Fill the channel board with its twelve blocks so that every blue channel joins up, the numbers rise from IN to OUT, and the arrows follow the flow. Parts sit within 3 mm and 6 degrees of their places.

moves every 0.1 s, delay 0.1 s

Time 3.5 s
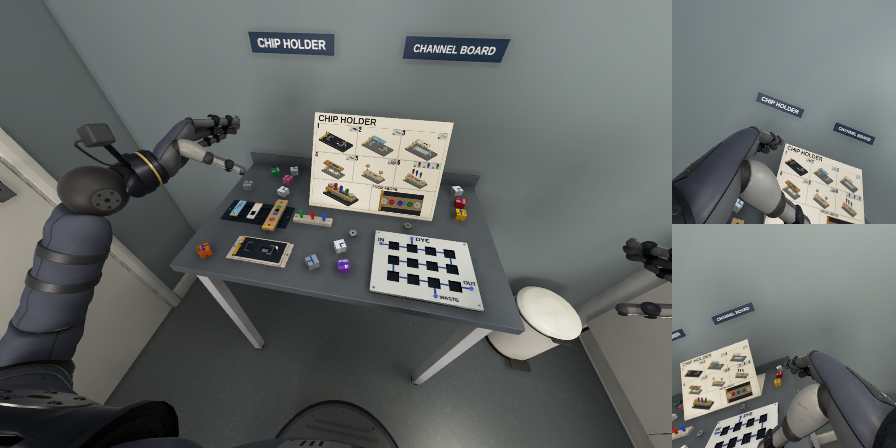C545 R614574297438547563560478577096t515488623i521606624m504606625r487607622l472604602e598626221 L455554360587533537522540411096t515512623i521394624m504394625r487393622l472396602e388604270 E509546

hold
R500498500 L500498500
R500493500e500494500 L500493500e500494500
R500487500e499487500 L500487500e500487499
R500482500e499481500 L500482500e500481499
R500477499e502478500 L500477500e499478501
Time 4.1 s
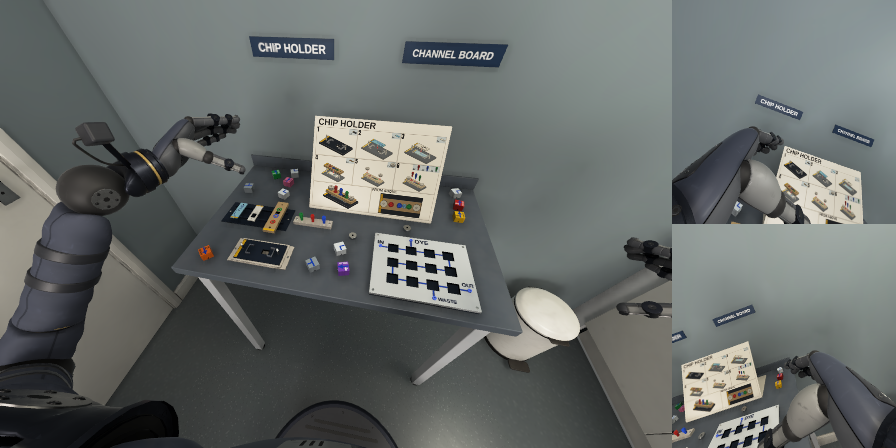C545 R614574297438547563560478577096t515488623i521606624m504606625r487607622l472604602e598627221 L455554360587533537522540411096t515512623i521394624m504394625r487393622l472396602e388605270 E509546

R500474500e504477501 L500474500e499476503
R500475500e503477501 L500475500e499477502
R500478500e501479500 L500478500e500479500
R500480500e500480500 L500480500e500480500
R500481500e499481499 L500481499e500481499
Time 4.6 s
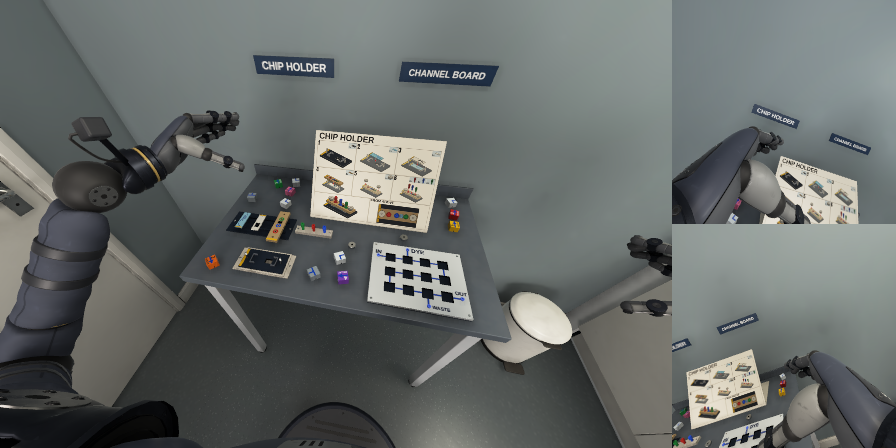C545 R614572297438547563560478577096t515488623i521606624m504606625r487607622l472604602e599626221 L455553360587533537522540411096t515512623i521394624m504394625r487393622l472396602e388604271 E509546

R500481500e499480500 L500481500e500481499
R500480500e499480500 L500480500e500480500
R500480500e499480500 L500480500e500480500
R500479500e500479500 L500479500e500480500
R500479500e500479500 L500479500e500479500
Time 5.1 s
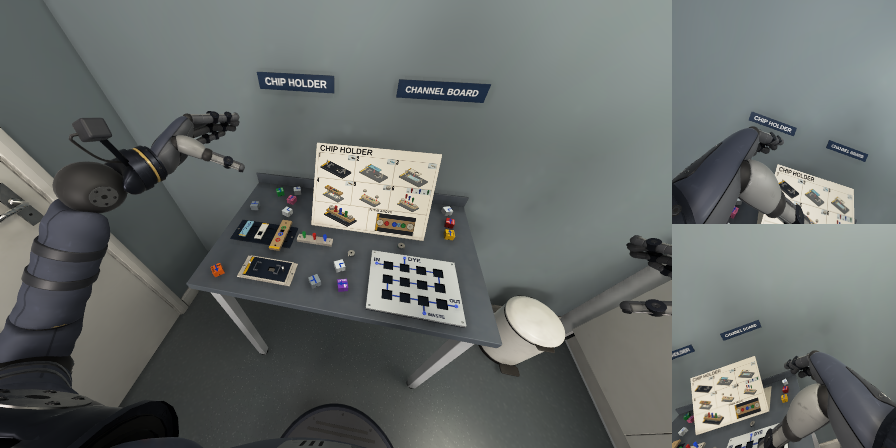C545 R614572297438547563560478577096t515488623i521606624m504606625r487607622l472604602e599626221 L455553360587533537522540411096t515512623i521394624m504394625r487393622l472396602e388604271 E509546

R500479500e500479500 L500479500e500479500
R500480500e499480500 L500480500e500480500
R500481500e498481499 L500481500e501481499
R500485500e494482498 L500485500e501483496
R500491499e494488499 L499491500e501489496
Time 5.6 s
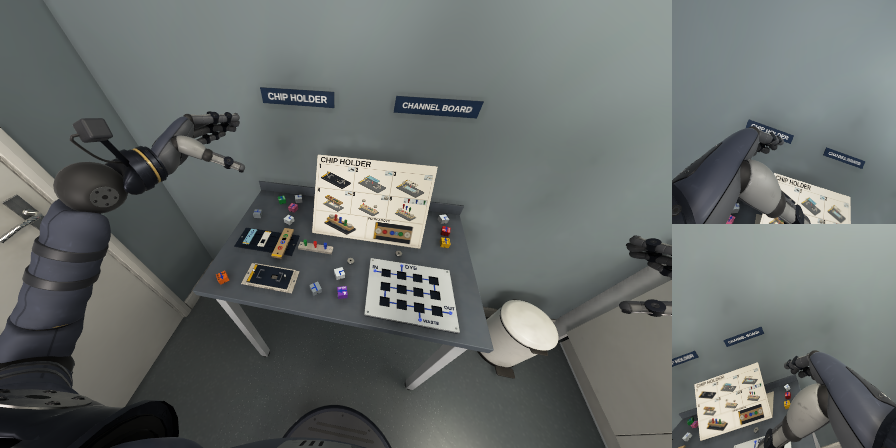C545 R614573297438547563560478577096t515488623i521606624m504606625r487607622l472604602e599626221 L455553360587533537522540411096t515512623i521394624m504394625r487393622l472396602e388604271 E509546

hold
L500500500
R500500501
hold
hold
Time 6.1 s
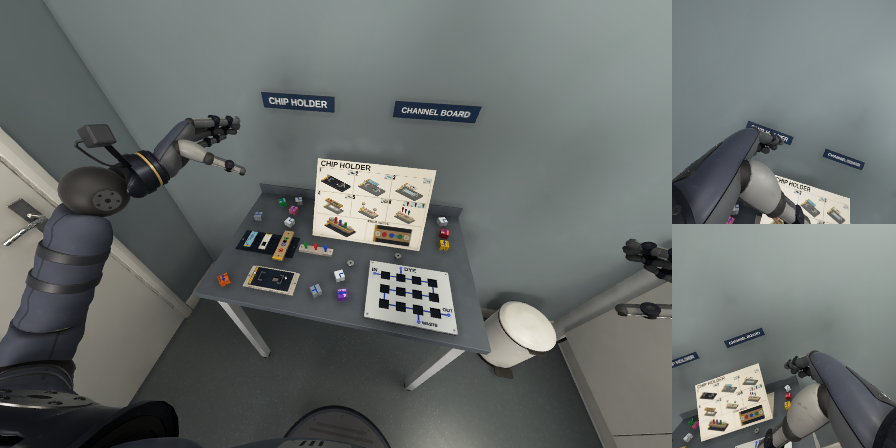C545 R614574297438547563560478577096t515488623i521606624m504606625r487607622l472604602e597626221 L455555360587533537522540411096t515512623i521394624m504394625r487393622l472396602e388604270 E509546

B502500499
B510500496
B523500490
B536499483
B546499478
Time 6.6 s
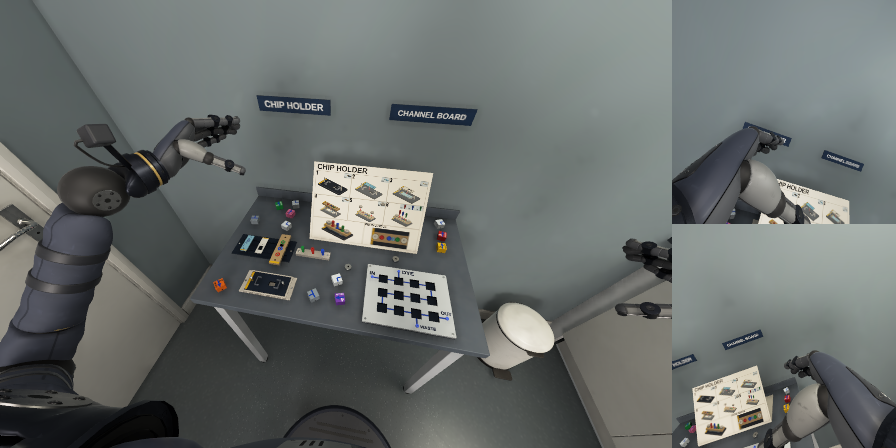C545 R614574297438547563560477576096t515488623i521606624m504606625r487607622l472604602e598626222 L455554361587533537523541411096t515512623i521394624m504394625r487393622l472396602e388604270 E509546

R502502506 L503502507 B554499476
B560499474
B562498472
B561498472
B556499475
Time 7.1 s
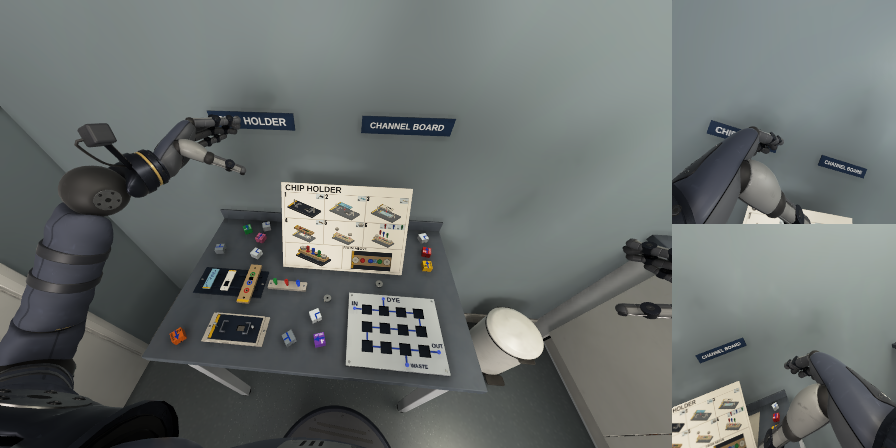C545 R614574297438547563560478577096t515488623i521606624m504606625r487607622l472604602e597626219 L456554360587533537522540411096t515512623i521394624m504394625r487393622l472396602e388604266 E509546

B549499479
B540499482
L498498495 B528499487
B515500494
hold
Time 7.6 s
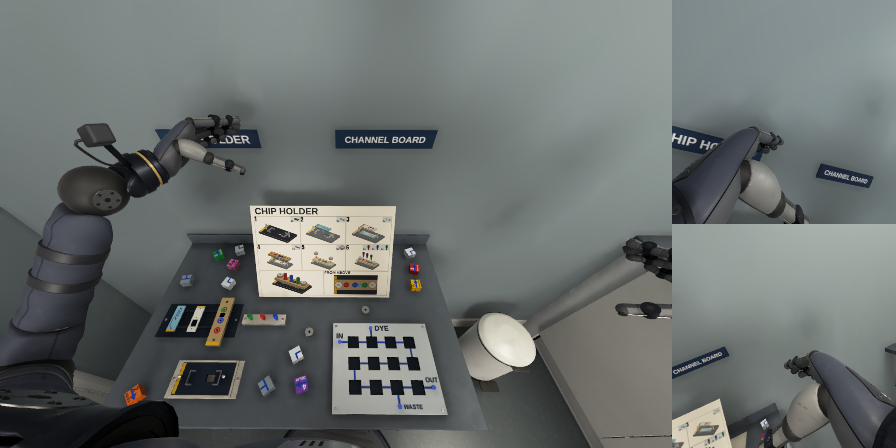C546 R614575297438547562560478577096t515488623i521606624m504606625r487607622l472604602e597626219 L455555360587534537522540411096t515512623i521394624m504394625r487393622l472396602e388604268 E509546

hold
hold
hold
hold
E501502
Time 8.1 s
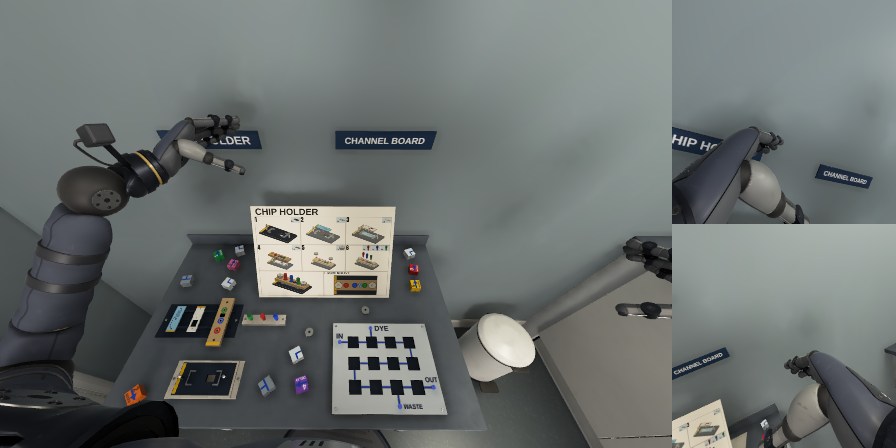C545 R614574297438547563560478577096t515488623i521606624m504606625r487607622l472604602e597626221 L455554360587533537522540411096t515512623i521394624m504394625r487393622l472396602e388604270 E509546

E505513
E510529
E513537
E510529
hold
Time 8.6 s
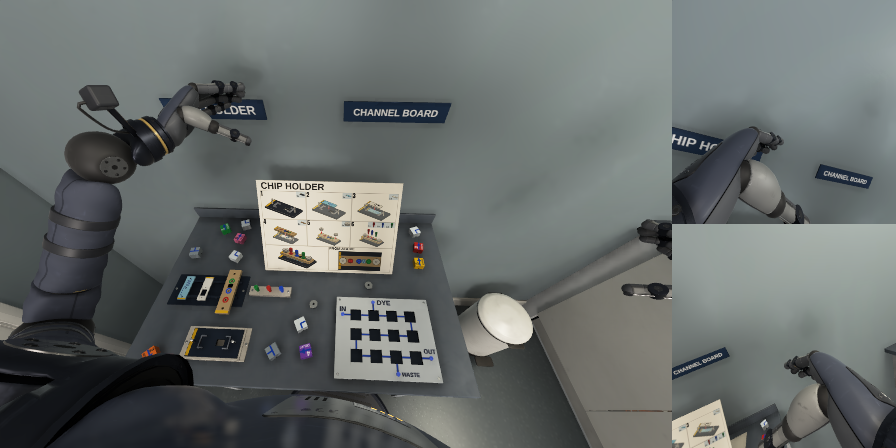C552 R616572294440547565563478574096t515488623i521606624m504606625r487607622l472604602e597624219 L460552364588533533519540410096t515512623i521394624m504394625r487393622l472396602e390602277 E511552

hold
hold
hold
hold
hold
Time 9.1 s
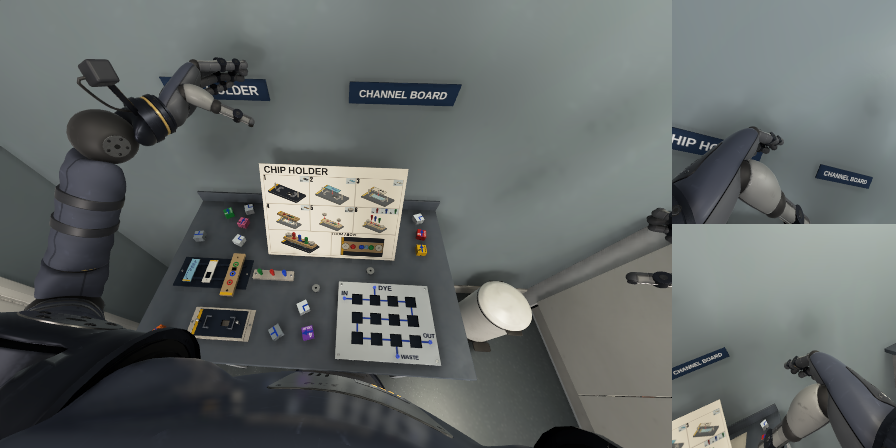C554 R617572293441547566564478573096t515488623i521606624m504606625r487607622l472604602e597624218 L462552365589533532518540410096t515512623i521394624m504394625r487393622l472396602e391601278 E512554

hold
Li499500500m500507500r500502500
Li497500500m500533494r500520501l501508504
Li495500500m501556473r501552487l503537506
Li495500500m502552457r502563458l507561486
Lm502529460r502543447l506555457
Lm501509477r502515460l504527453
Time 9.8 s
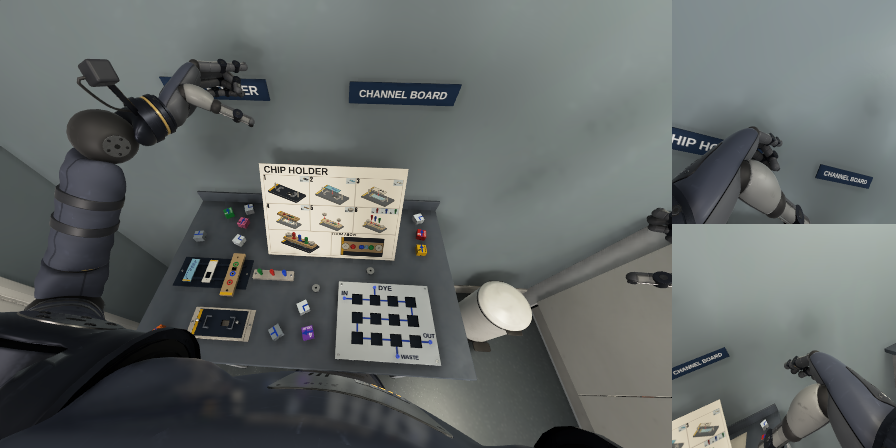C554 R617572293441547566564478573096t515488623i521606624m504606625r487607622l472604602e597624218 L462552365589533532518540410075t515512623i517395624m505448601r488445608l474434608e391601278 E512554

Lm501502491r501502486l501504471
Lm500500494r500500498l500499491
Lr500500497l501500497
Lt500498501i500506502
L496506502501500502500t500489502i500516502l500500499
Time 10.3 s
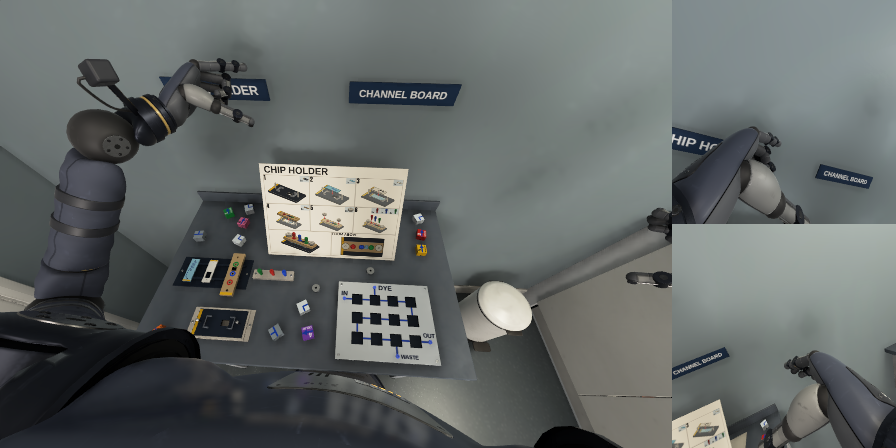C554 R617572293441547566564478573096t515488623i521606624m504606625r487607622l472604602e597624218 L462552365589533532518540410072t515512623i515395624m506456575r490460569l479461561e391601278 E512554

L492513505503500505500t500488501i500516501
L488520507506501510500t500487501i500511500r500500499
L485524509508502514500i500509499
L484526510508503516500i500512500
L485527510508503516500t500498498
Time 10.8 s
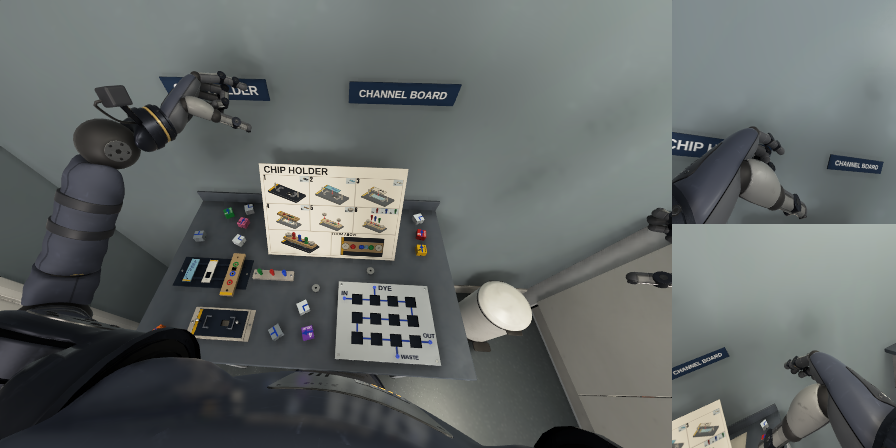C554 R617572293441547566564478573096t515488623i521606624m504606625r487607622l472604602e597624218 L457560368584543534510549414047t515497626i515413625m506456574r490460566l479461560e388600274 E512554

L486527510508503517500t500493499i500505500
L486527510508503517500t500490500i500502500
L486527509508504517500t500489500
L486528509507505517500t500496500i500507499
L486528509507505517500t500501500i499500500
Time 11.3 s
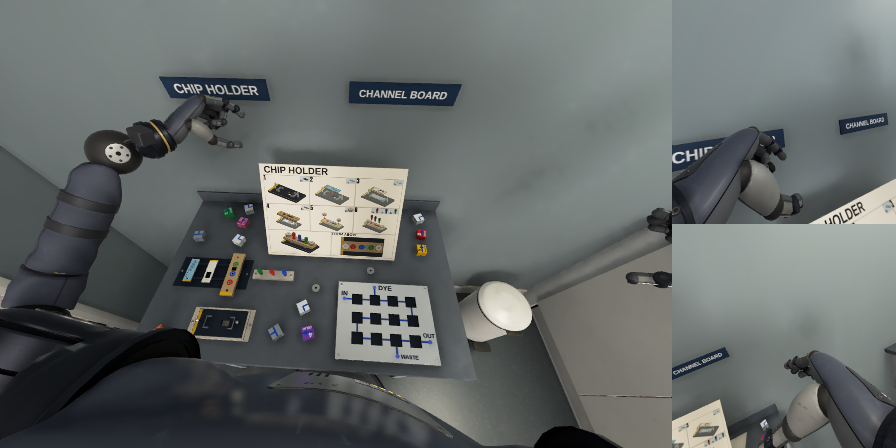C554 R617572293441547566564478573096t515488623i521606624m504606625r487607622l472604602e597624218 L449576373570561537487562422033t515487625i515423625m506456574r490460566l479461560e384597271 E512554

L486528509507505517500t500498500i500502500
L487529509506505517500i500497501
L487528509506505517500i500498500
L487528509506506517500
L488529508505506518500
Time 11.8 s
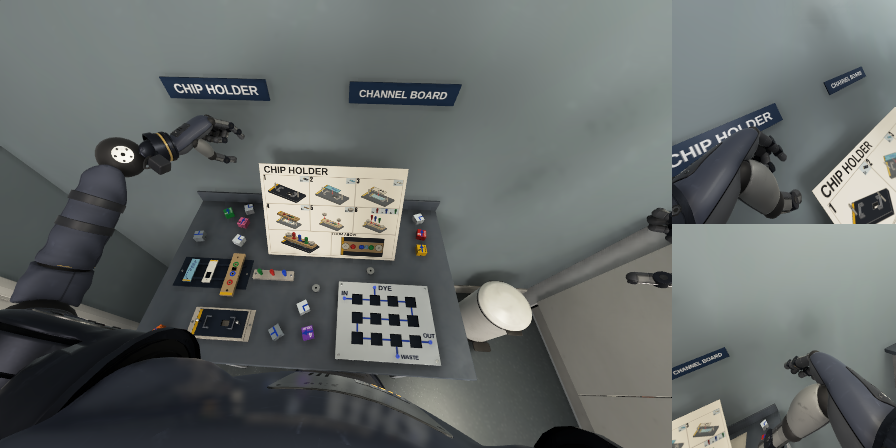C554 R617572293441547566564478573096t515488623i521606624m504606625r487607622l472604602e597624218 L440592378552576540460562433029t515484625i515424626m506456574r490460566l479461560e385598272 E512554

L489529508505506518500
L489529508504507517500
L489530507503507517500
L490530507503507517500
L490531507503507517500
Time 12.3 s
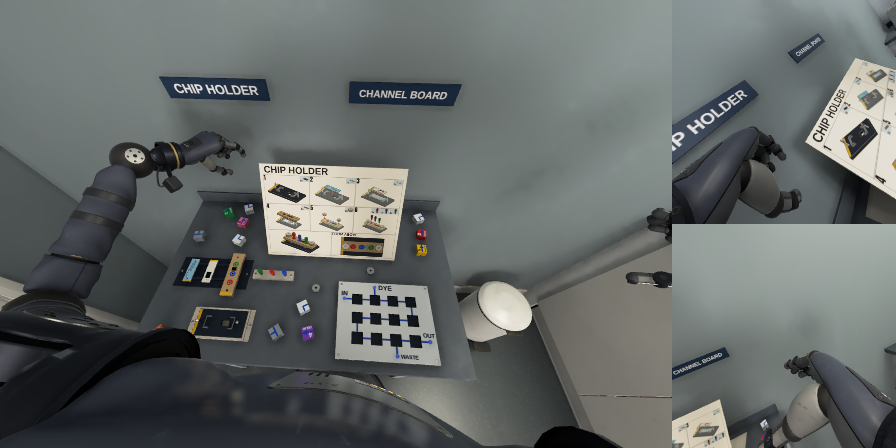C554 R617572293441547566564478573096t515488623i521606624m504606625r487607622l472604602e597624218 L433609383530586541434550444029t515484625i515423625m506456574r490460566l479461560e386597276 E512554

L491531506503507518500
L492531506502507518500
L493531506501507517500
L494532505501507517500
L494532505500508517500
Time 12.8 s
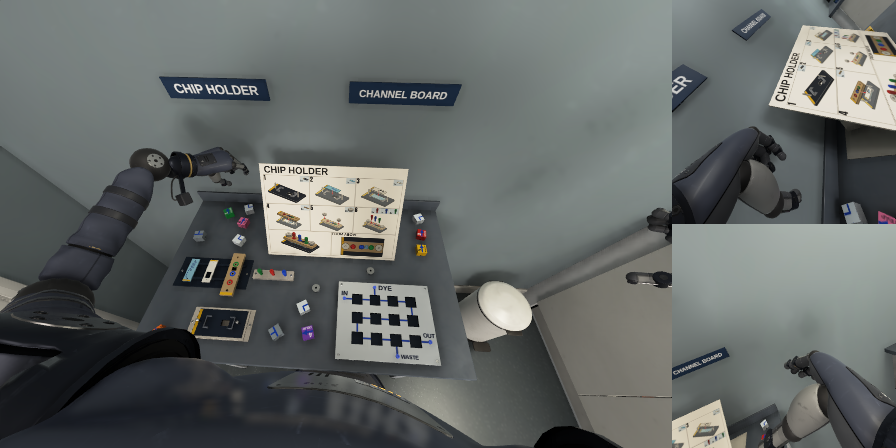C554 R617572293441547566564478573096t515488623i521606624m504606625r487607622l472604602e597624218 L428626387507590543414527457029t515484625i515423625m506456574r490460566l479461560e388597281 E512554

L494533504500507516500
L496533503500506515500
L497534502499504511500
L497532502499502505500
L498528501500501502500
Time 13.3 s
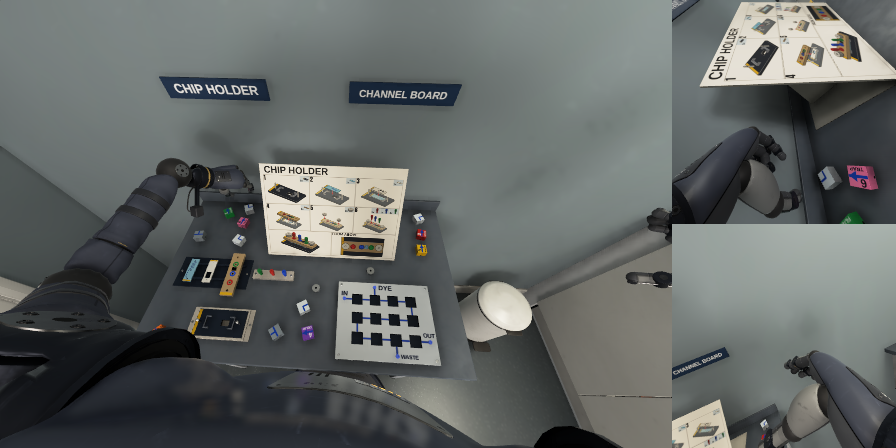C554 R617572293441547566564478573096t515488623i521606624m504606625r487607622l472604602e597624218 L424645389487589543405502468029t515484625i515423625m506456574r490460566l479461560e392599286 E512554

L499522501
L500515500
L500508500
L500503500
L500501500
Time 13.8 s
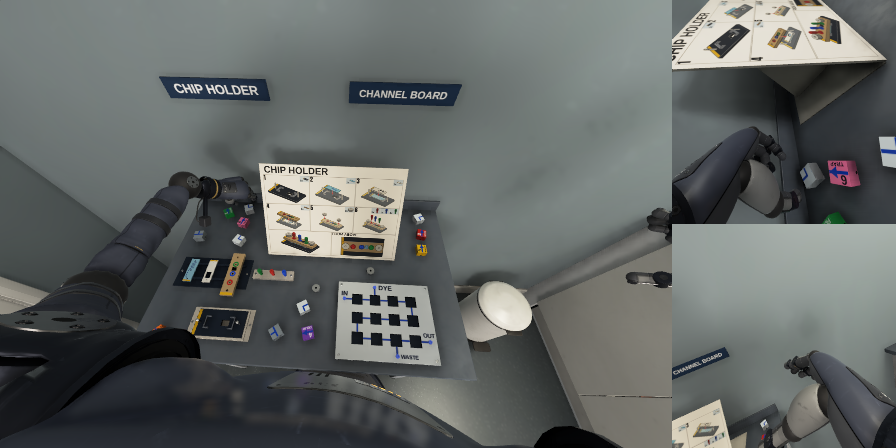C554 R617572293441547566564478573096t515488623i521606624m504606625r487607622l472604602e597624218 L424655389486589543405500469029t515484625i515423625m506456574r490460566l479461560e396602286 E512554

hold
hold
L500504501
L499510503
L499513505500501500500
L499514505
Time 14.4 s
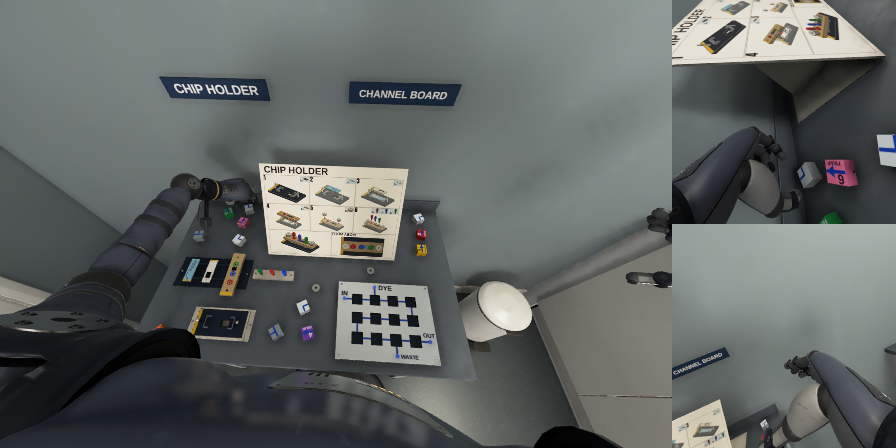C554 R617572293441547566564478573096t515488623i521606624m504606625r487607622l472604602e597624218 L423658390486589543405500469029t515484625i515423625m506456574r490460566l479461560e397603287 E512554

L499519505
L499523504t500496500i500504500
L499517502t500495500i500505500
L499509501t500495500i500505500
Lt500495500i500505500
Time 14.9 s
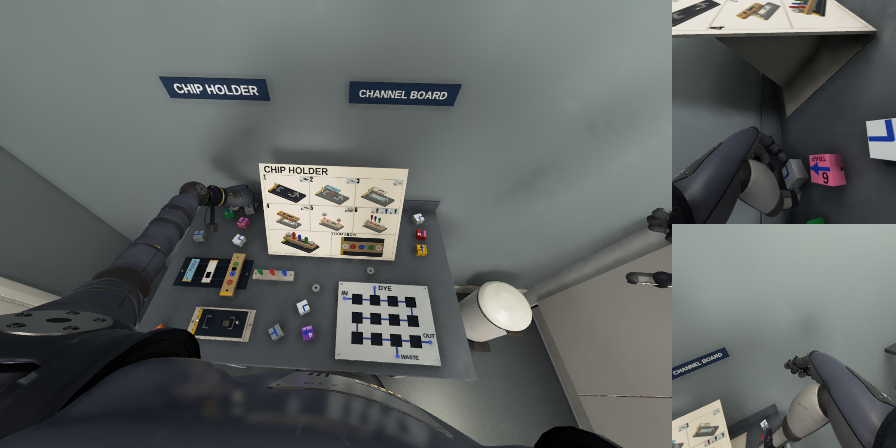C554 R617572293441547566564478573096t515488623i521606624m504606625r487607622l472604602e597624218 L423668392486589543405500470025t515481625i515426625m506456574r490460566l479461560e403606290 E512554

L500500500500501500500t500495500i500505500
Lt500495500i500505500
Lt500495500i500505500
Lt500495500i500505500
L500499500t500495499i501505499
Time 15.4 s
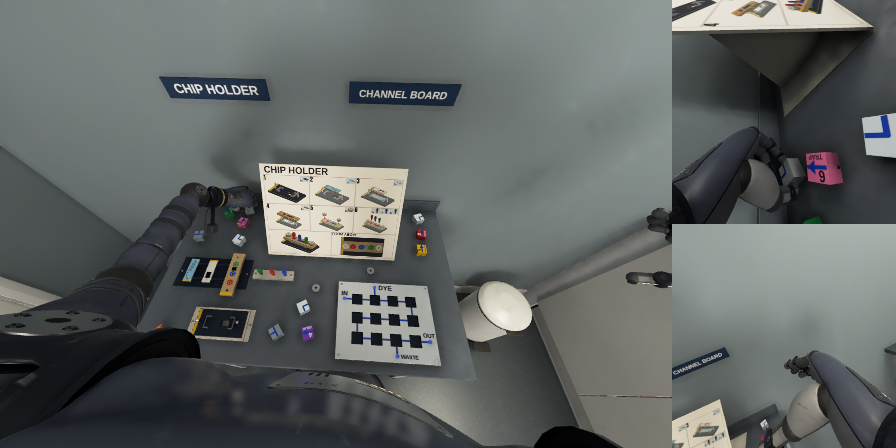C554 R617572293441547566564478573096t515488623i521606624m504606625r487607622l472604602e597624218 L423668392487589543404500471016t516475625i515432626m506456574r490460566l479461560e403606291 E512554

L500491499t501488496i502512496m500500498r500500498l500499498
L500481498t501480493i503520493m500500497r500500497l501500497
L499471493500504500500t501479493i502520493m500500497r500500497l501500497
L498467485499508500500t501479494m500500497r500500497l501500497
L497474470499512501500t502479494i503520494m500500497r500500497
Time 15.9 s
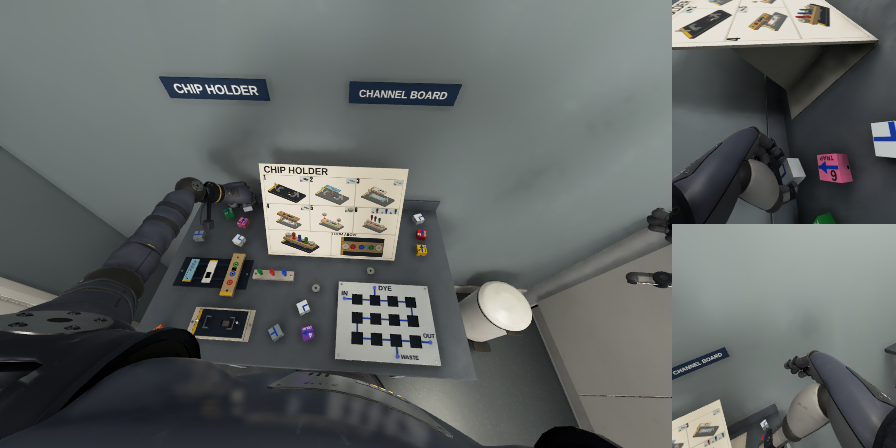C554 R617572293441547566564478573096t515488623i521606624m504606625r487607622l472604602e597624218 L423661391487589544404500473013t515473624i515434625m506456571r490460564l479461557e399604289 E512554

L497485456499516501500m500500497r500500497l500500498
L496494449498518500500m500500497r500500497l500500498
L496498448498518500500
L498500448499517501500m500500497r500499497l500499498e477483469
L501501448499517501500
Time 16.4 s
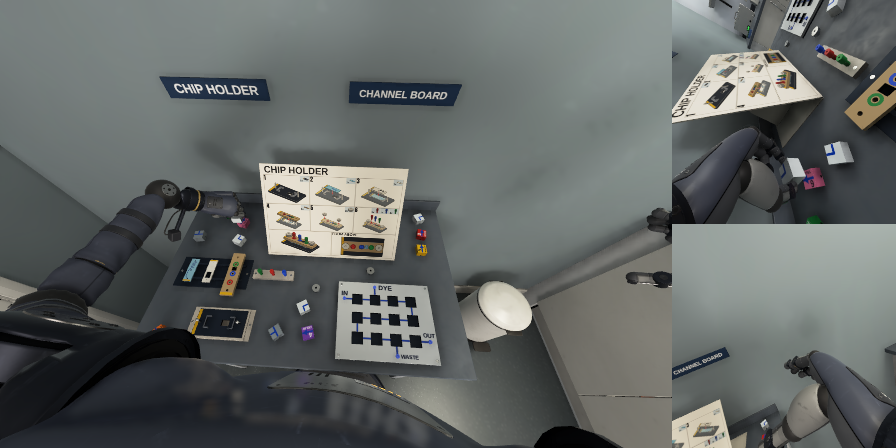C554 R617572293441547566564478573096t515488623i521606624m504606625r487607622l472604602e597624218 L421653368499590544400498501013t515473624i516433625m506456567r490460559l479461554e386597274 E512554

L506501449498518501500m500500497l500499498
L512501450498518501500
L521501454499518501500m500499498r499499499l500499499
L528500458499517501500
L534500464499517501500
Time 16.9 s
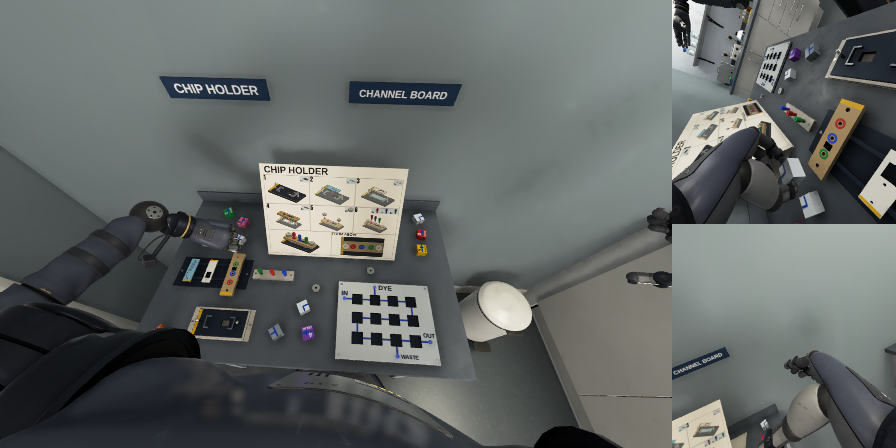C554 R617572293441547566564478573096t515488623i521606624m504606625r487607622l472604602e597624218 L427653341510591541406496533013t515473624i516433625m506456563r490459557l478459551e377589261 E512554

L539500469499518501500r500498499
L544500474499518501500
L546500478499517502500
L547500480499517502500
L547500480499517501500
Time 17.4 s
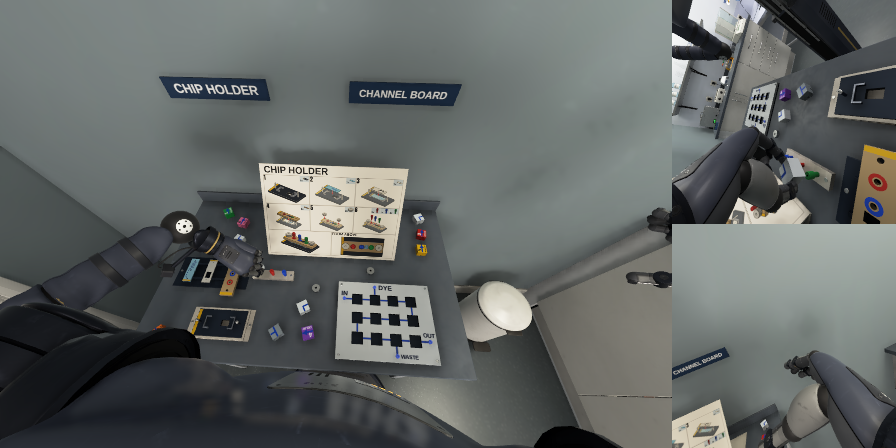C554 R617572293441547566564478573096t515488623i521606624m504606625r487607622l472604602e597624218 L449653324520592535422493562013t515472624i516433625m506455563r490457556l478459551e379591263 E512554

L547499480500517501500
L547499480500517501500
L547500480500517501500
L548500480500518501500
L548499480500517501500
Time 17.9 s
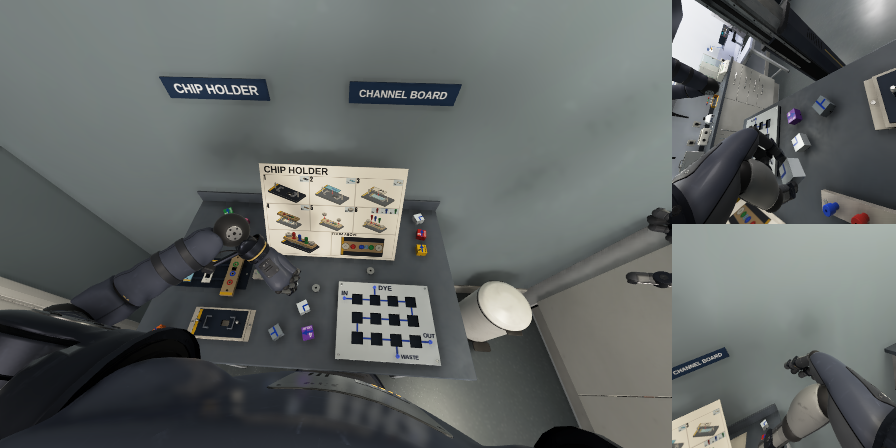C554 R617572293441547566564478573096t515488623i521606624m504606625r487607622l472604602e597624218 L475653313527592527446491584013t515472624i516433625m506455563r490457556l478459551e392605273 E512554

L547499480500517501500
L547500480500517501500
L547500480500517501500
L547501480501517502500e550517517
L545503481501517501500
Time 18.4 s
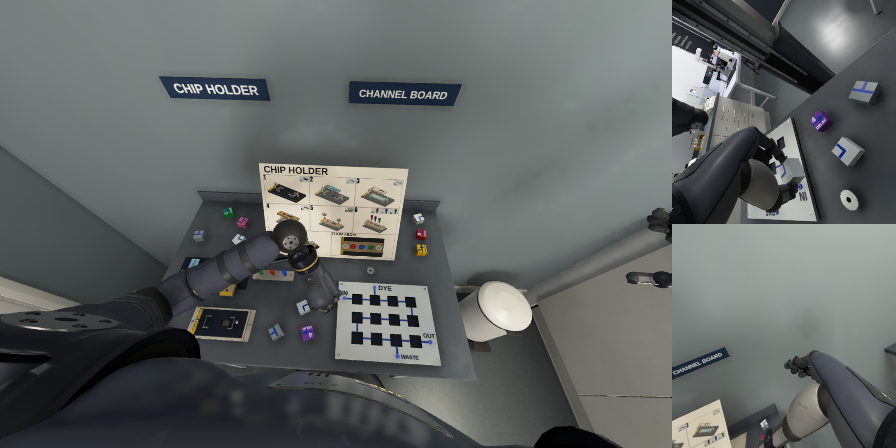C554 R617572293441547566564478573096t515488623i521606624m504606625r487607622l472604602e597624218 L501653301532593517477490597013t515472624i516433625m506455563r490457556l478459551e414617285 E512554

L536510485501516501500
L525517490501514501500t503480494
L513518494500509500500
L504516498
L499511500500501500500
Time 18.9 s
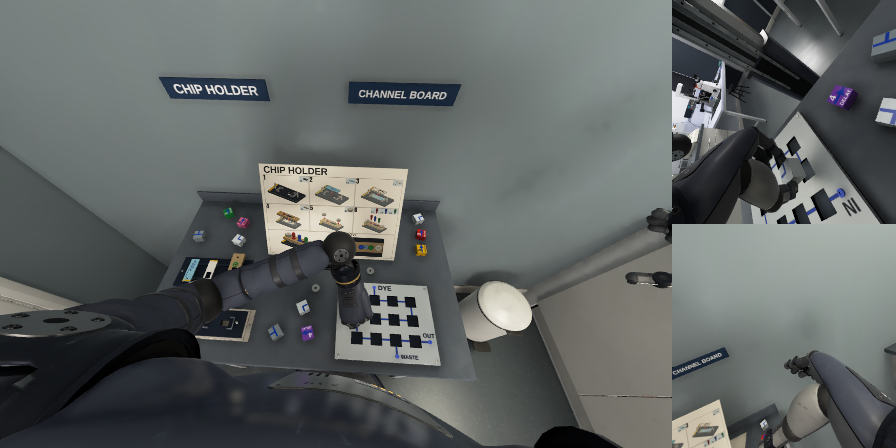C554 R617572293441547566564478573096t515488623i521606624m504606625r487607622l472604602e596624218 L518660294534594510504488599013t516473624i516433625m506455563r490457556l478459551e433622290 E512554

L499505500
hold
hold
hold
hold
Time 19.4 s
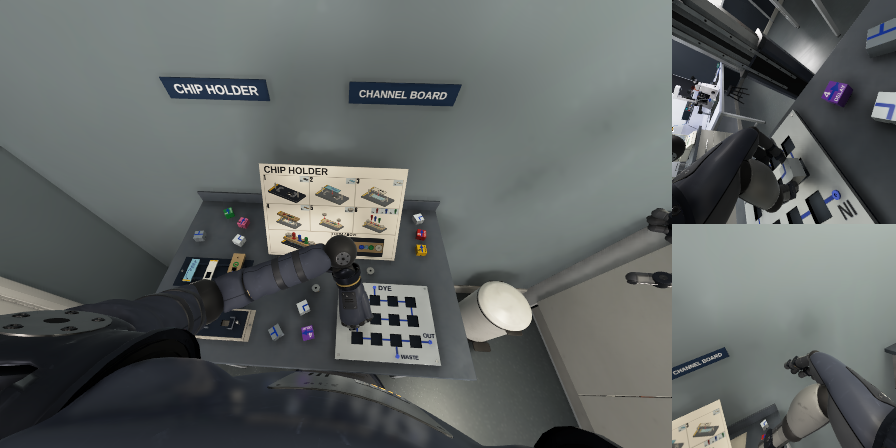C554 R617572293441547566564478573096t515488623i521606624m504606625r487607622l472604602e596624218 L518663294534594510505488599013t516473624i516434625m506455563r490457556l478459551e433622290 E512554

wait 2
L501500499500502499500
L502501498501505498500
L502503498
L501504499
L500504499
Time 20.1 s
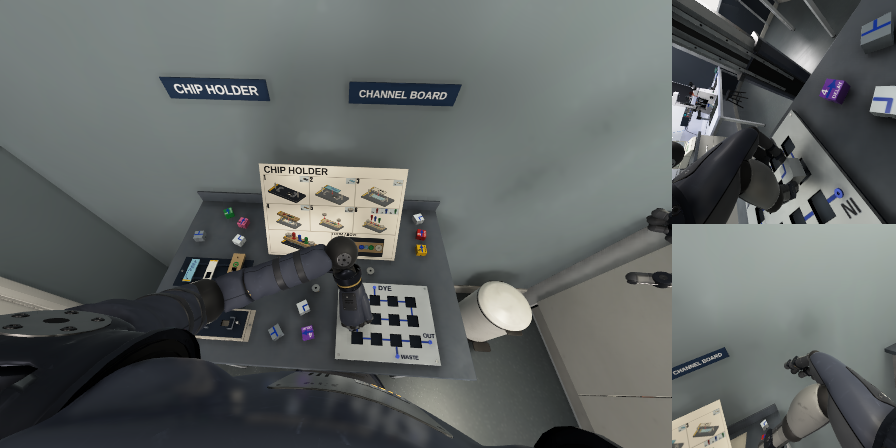C554 R617572293441547566564478573096t515488623i521606624m504606625r487607622l472604602e597624218 L519663293536593509509487599013t516473624i516434625m506455563r490457556l478459551e434622290 E512554

L501503499
L502503498
L502502498
L501502499499500499500
L500503500497500497500
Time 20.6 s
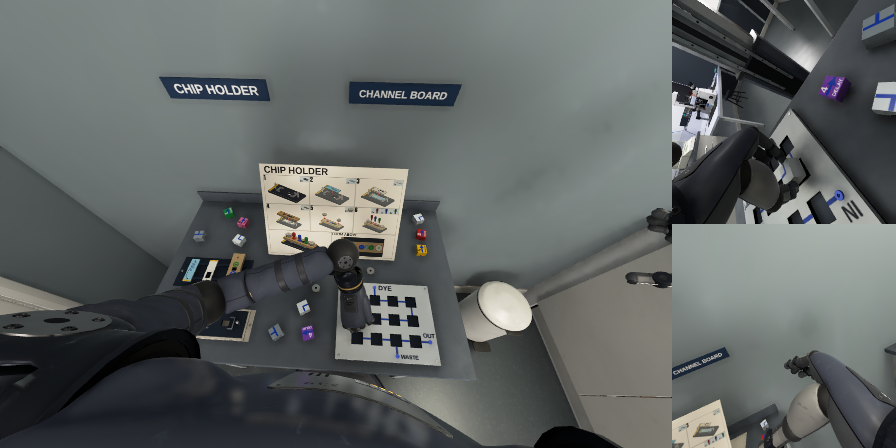C554 R617572293441547566564478573096t515488623i521606624m504606625r487607622l472604602e597624218 L520665292536593509509487599013t517473624i516434625m506455563r490457556l478459551e434622289 E512554

L499505501494500495500
L498506502493500494500
L498506503492500493500
L499506502493500494500t501484496i502514496
L499503501496500496500t500495499i500505499
